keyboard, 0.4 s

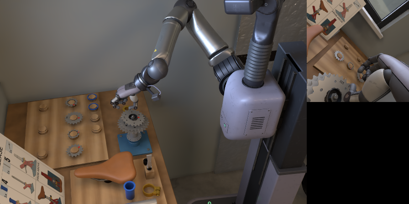R -109 857 950, -14 99 -1, -99 -14 -6, 17, tips 14 19 90, 14 60 91, 5 37 62, -8 34 55. Base. Camera 1044, 0 65 76, 100 1 0

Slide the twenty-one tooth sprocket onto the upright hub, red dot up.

> z9 thumb 44 47 -14 index 7 56 -6 middle -2 67 41 ring -4 41 47
